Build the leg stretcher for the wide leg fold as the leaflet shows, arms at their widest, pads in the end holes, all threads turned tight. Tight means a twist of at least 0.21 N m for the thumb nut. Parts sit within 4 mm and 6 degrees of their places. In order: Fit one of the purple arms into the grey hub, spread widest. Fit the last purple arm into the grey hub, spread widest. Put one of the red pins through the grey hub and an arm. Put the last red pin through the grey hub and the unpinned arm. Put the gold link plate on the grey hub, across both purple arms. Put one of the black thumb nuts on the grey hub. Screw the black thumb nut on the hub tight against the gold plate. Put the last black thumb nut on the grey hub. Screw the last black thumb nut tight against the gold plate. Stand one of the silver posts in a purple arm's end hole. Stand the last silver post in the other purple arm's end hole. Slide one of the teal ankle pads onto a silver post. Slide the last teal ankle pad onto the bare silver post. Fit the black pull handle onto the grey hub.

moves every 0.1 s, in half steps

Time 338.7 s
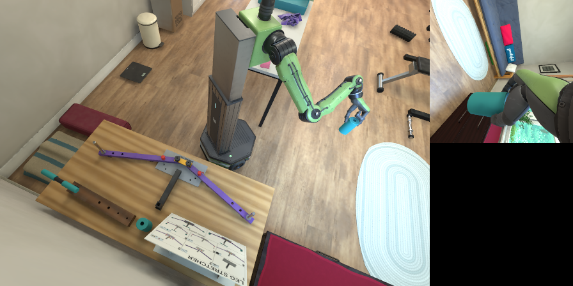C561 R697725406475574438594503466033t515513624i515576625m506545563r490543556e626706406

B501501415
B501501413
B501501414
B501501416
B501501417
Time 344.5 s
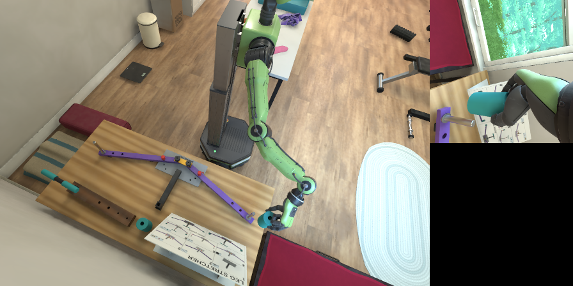C561 R566726280437577499499498400033t515513624i515576625m506545563r490543556e554689366

R501516502500498500500
R500520500
R500514500
hold
R501500502
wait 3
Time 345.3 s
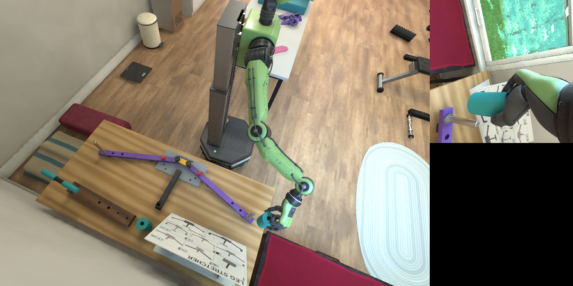C561 R566730281437577499500498400033t515513624i515576625m506545563r490543556e554690367

R500518500500496500500
R501538502500494500500
R501552502500492500500
R501554502500492500500
R501556502500490500500
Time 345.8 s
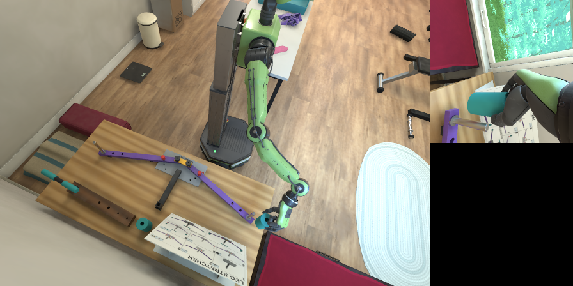C561 R566738281437577496504498400033t515513624i515576625m506545563r490543556e554694368

R501556502500488500500
R501554502498486501500
R501552502500486500500
R501548502500486500500
R501540502500488500500
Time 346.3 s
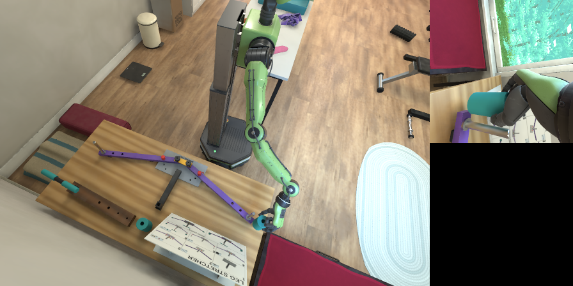C561 R566753281437577488517499401033t515513624i515576625m506545563r490543556e553699371

R503524501499492498500
hold
R500500500500498500500
hold
hold
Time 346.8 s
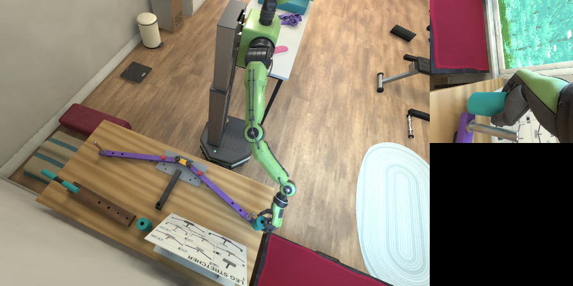C561 R566757281438577486521498402033t515513624i515576625m506545563r490543556e552700372

hold
R500484500500506500500
R500468500500510500500
R501456497500512500500
R500454500500512500500
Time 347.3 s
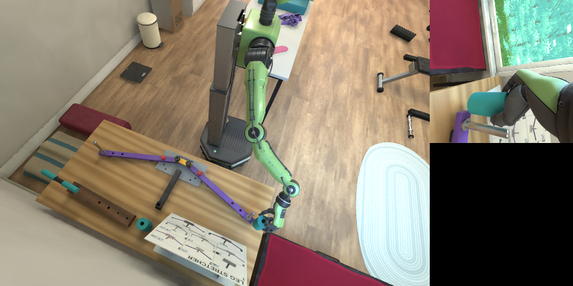C561 R566751281437577490514498401033t515513624i515576625m506545563r490543556e553699371

R500452500500512500500
R500452500500512500500
R500452500500510500500
R500452500500510500500
R500452500500508500500
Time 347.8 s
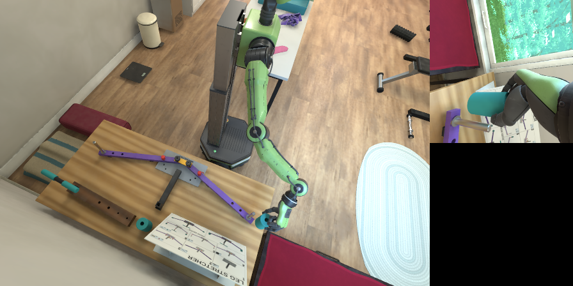C561 R566740281437577495505498400033t515513624i515576625m506545563r490543556e554694369

R500454500500508500500
R500454500500506500500
R498452501500506500500
R493448504501510502500
R485448511500516500500
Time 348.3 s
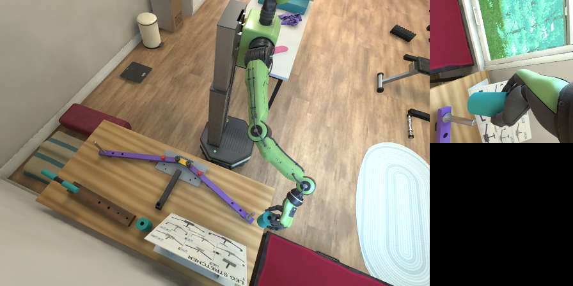C561 R565726281437577501497499400033t515513624i515576625m506545563r490543556e554689366

R466458524500530500500
R451472536500542500500
R453488535501540502500
R465496527501532502500
R482498517
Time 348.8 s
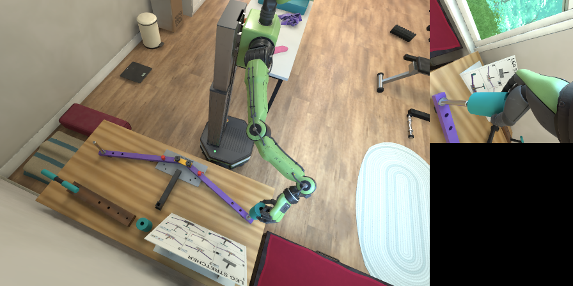C561 R555721289440577519468498405033t515513624i515576625m506545563r490543556e552686365

R494498506
hold
R500500500500500500500
R501500502
R501508502e500508500
R501518502e500518500
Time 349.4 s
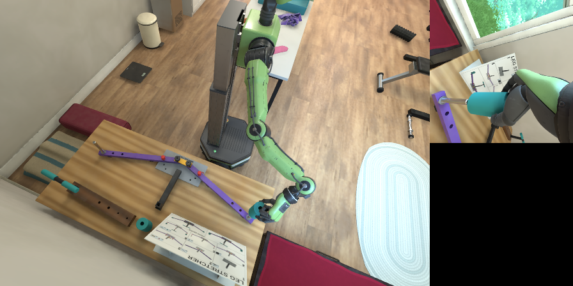C561 R555722289439577520467499406033t515513624i515576625m506545563r490543556e552686365

R500524500e500524500
R500514500e500516500
R500504500
hold
hold
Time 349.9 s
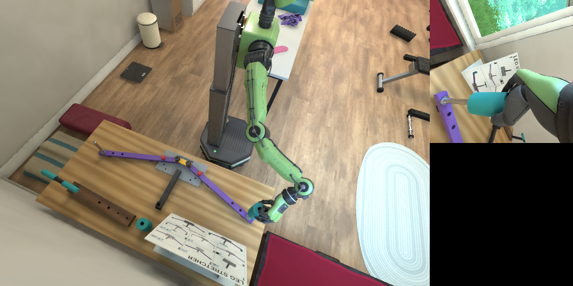C561 R555725289439577520467498406033t515513624i515576625m506545563r490543556e552689365

hold
R500490500
R500482500
R501492502
R501510502
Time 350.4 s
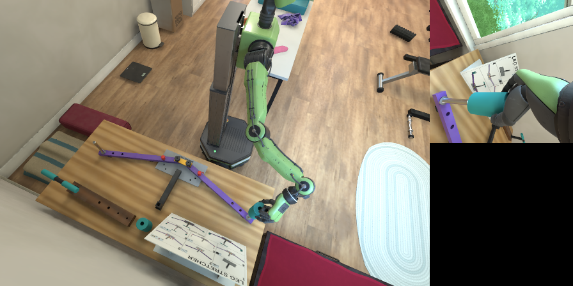C561 R555723289439577520467498406033t515513624i515576625m506545563r490543556e552689365

R501514502
hold
R500500500
hold
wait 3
R501504502
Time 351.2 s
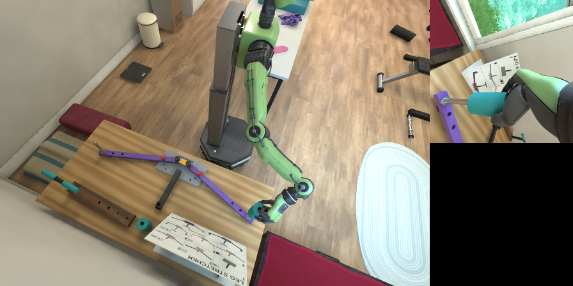C561 R555725289439577520467499406033t515513624i515576625m506545563r490543556e552689365

R501508502
R501512502
R500512500
R500516500
R500518500
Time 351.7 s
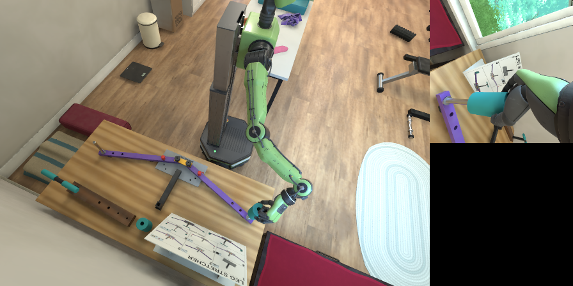C561 R555728289440577520467499406033t515513624i515576625m506545563r490543556e553690365

R500514500500500500500t501525496
hold
hold
R501498502500500500500
R503502501
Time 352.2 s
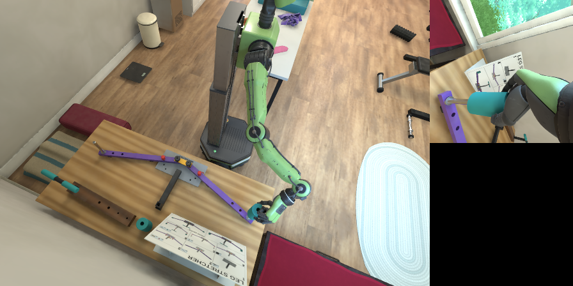C561 R555730289440577520467499406033t515513624i515576625m506545563r490543556e553691366

R503518501500498500500
R500538500500496500500
R500552500500496500500
R500554500500494500500
R501554502500492500500
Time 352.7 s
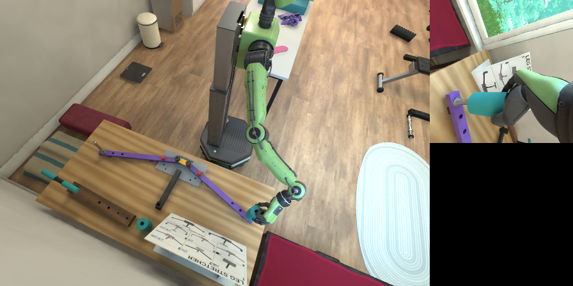C561 R555740289439577518470499405033t515513624i515576625m506545563r490543556e553695367

R501556502500490500500
R503554501500488500500
R503554501500488500500
R501548502498488501500
R501540502498490501500
